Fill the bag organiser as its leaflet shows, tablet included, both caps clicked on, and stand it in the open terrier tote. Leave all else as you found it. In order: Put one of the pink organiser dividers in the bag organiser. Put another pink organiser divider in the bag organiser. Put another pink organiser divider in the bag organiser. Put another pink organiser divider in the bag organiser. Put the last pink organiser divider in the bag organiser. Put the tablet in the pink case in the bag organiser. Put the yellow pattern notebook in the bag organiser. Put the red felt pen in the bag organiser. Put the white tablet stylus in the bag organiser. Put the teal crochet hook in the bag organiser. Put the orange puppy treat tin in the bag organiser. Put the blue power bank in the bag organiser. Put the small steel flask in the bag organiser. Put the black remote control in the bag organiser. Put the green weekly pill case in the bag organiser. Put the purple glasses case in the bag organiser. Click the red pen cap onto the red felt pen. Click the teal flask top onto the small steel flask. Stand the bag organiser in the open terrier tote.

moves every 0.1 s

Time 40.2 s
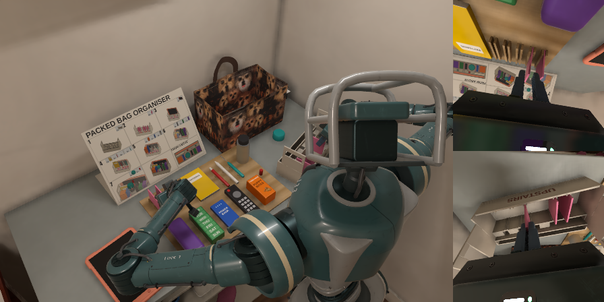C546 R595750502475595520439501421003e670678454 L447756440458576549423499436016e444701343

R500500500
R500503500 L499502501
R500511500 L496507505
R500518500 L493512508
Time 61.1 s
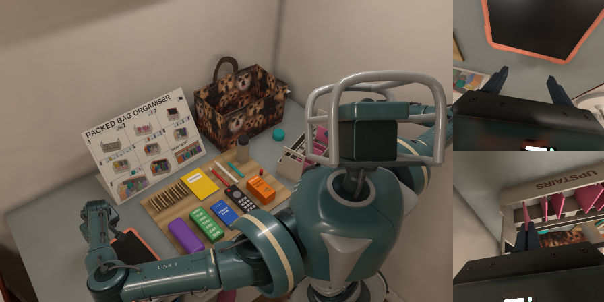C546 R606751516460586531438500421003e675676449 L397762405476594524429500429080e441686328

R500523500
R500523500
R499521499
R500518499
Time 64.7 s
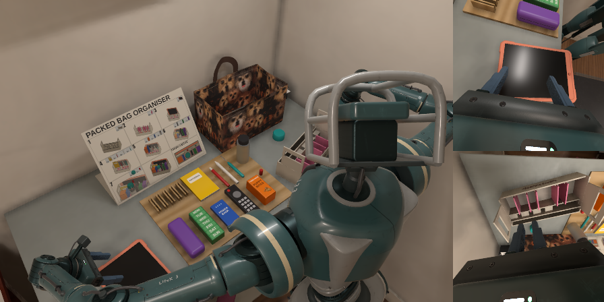C546 R602725506479596516438499421016e673675452 L418755370558570542564492424080e444685314

L505495464495473467500
L504495464495475469500
L504496469496479474500
L504498475497484479500
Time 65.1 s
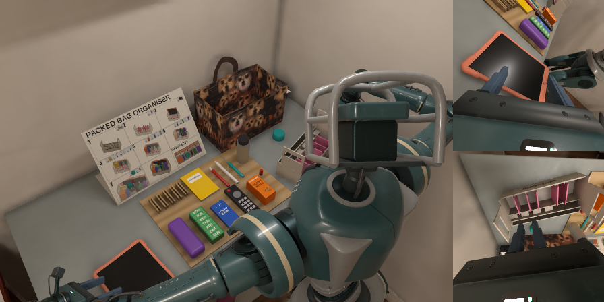C546 R602725506479596516438499421016e673675452 L419753356565547560576458450080e446688311

L503499479498487481500
L503500478498487482500
L505501476497486481500
L505501474497485480500
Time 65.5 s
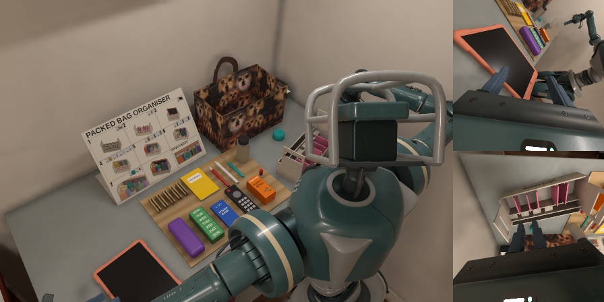C546 R602725506479596516438499421016e673675452 L421753347563531571569436467080e450696306

L506502473498484478500
L507503471498482477500
L510506471498480475500
L511507471498479475500
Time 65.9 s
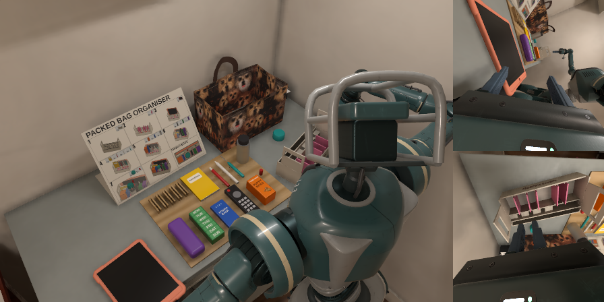C546 R602725506479596516438499421016e673675452 L424755335549514586550414486080e458705299

L513510473498478475500
L515513475498477475500
L520518478498474475500
L524524482498470474500
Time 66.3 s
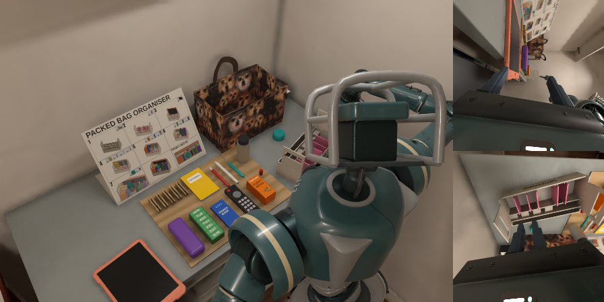C546 R602725506479596516438499421016e673675452 L432762325519505598518402501080e476712285

L525525487498470477500e573516470
L522522493498476483500e566517484
L514516500499484490500e547515495
L506509506e525511502
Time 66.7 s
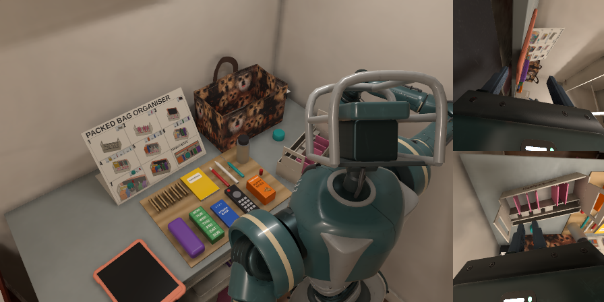C546 R602725506479596516438499421016e673675452 L440770323489506599495400505080e502718276

L501503509500498499500e510507503
L499500510e504506503
L499501508e503505503
hold
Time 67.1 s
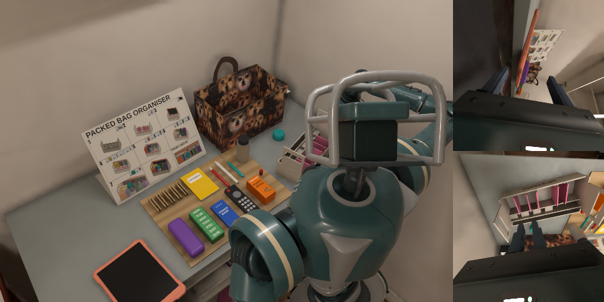C546 R602725506479596516438500421016e673675452 L439770327489506599495400505080e505721278

hold
hold
L499500512500500500493e505506504
L498501523e509512508
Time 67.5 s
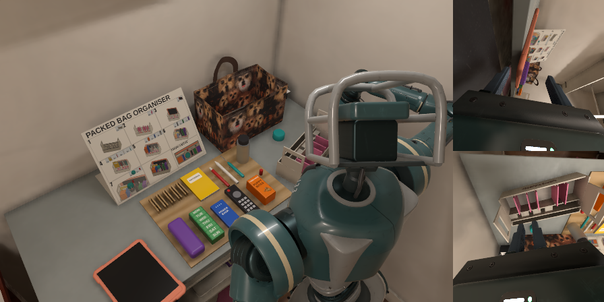C546 R602725506479596516438500421016e673675452 L439770330489506599495400505073e506722278

L498502531499499500500e512517512
L497502531e510515512
L497501528
L497501521
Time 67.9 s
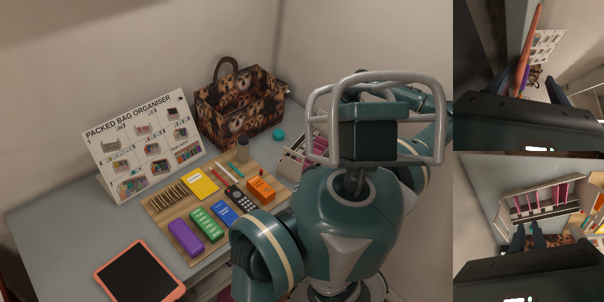C546 R602725506479596516438500421016e673675452 L438771342488506599495400506073e509728283

L499501512
L500501504
hold
hold
R500500500500500500522 L500500500500499500460
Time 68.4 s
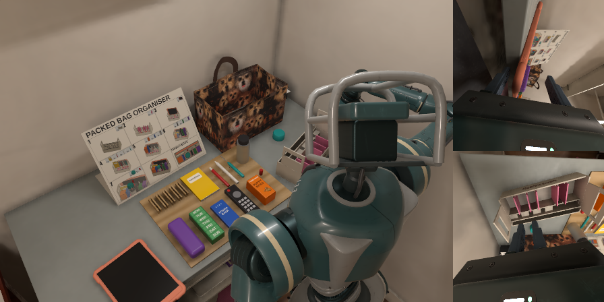C546 R602725506479596516438500421016e673675452 L438771344488506599495400506073e509729283

L500500500500499499460
L500500500500500499460
L500500500500500500460
L500499500500500500460
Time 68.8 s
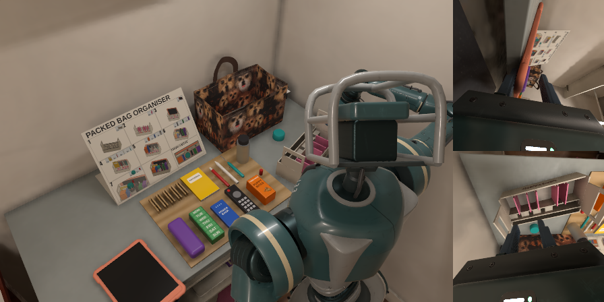C546 R602725506479596516438500421038e673675452 L438772344487507599494400506041e509729283

L500499500500500500460
hold
hold
hold
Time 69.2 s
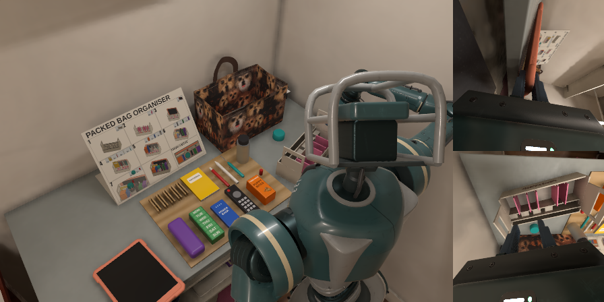C546 R602725506479596516438500421038e673675452 L438771344487507599494400506014e509729283

hold
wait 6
L500493500
L500482500
L501470503502503501500
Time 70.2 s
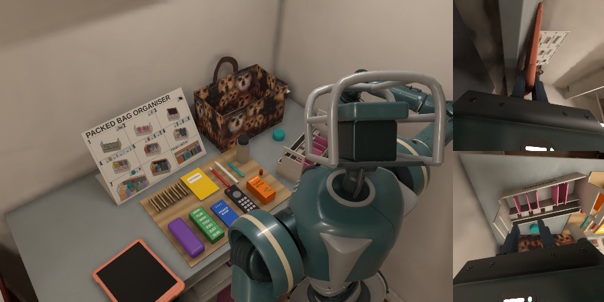C546 R602725506479596516438500421038e673675452 L438769344487509599493401508013e510727281

L503462508505507502500
L505460516508515502500
L507463524510524503500
L510466534512531505500
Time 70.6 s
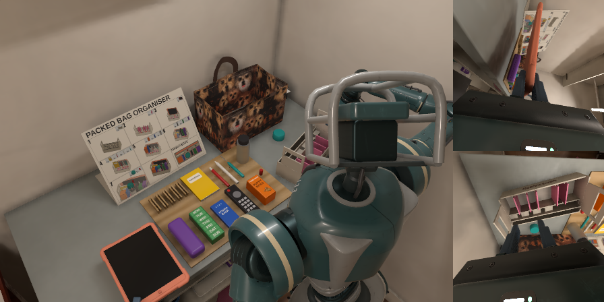C546 R602725506479596516438500421038e673675452 L440754350509502600497400503013e502723280

L513468541511535506500
L515468546509536508500
L516468549506536510500
R494498497500497500500 L517470548504534512500
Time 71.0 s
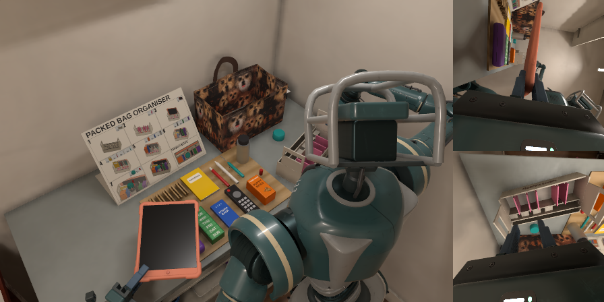C546 R602725506479596516438500421038e673675452 L446741369559497581507401492013e478722291

R484494491501493502500 L518471547502532514500
R471490484502488504500 L519472545501530515500e456485542
R459486478503483506500 L520473542501528516500e462485543
R451483474504480507500 L521473540500527518500e470491548
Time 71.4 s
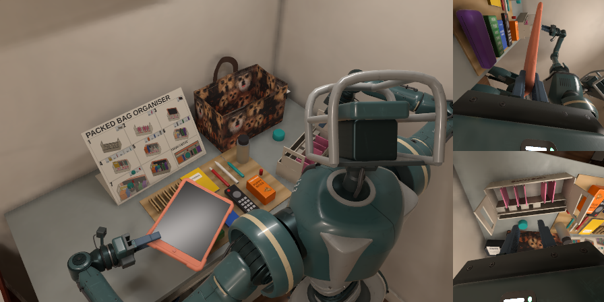C546 R591721500472595515452499412038e670675454 L454730387588516546525404486013e459716309

R446481471505478508500 L524471540500527520500
R444479470505477509500 L526469539501527522500
R444479469505476509500e476495521 L527468537503526523500e480482557
R443479468505476508500e472493523 L528468535504526523500e481470554
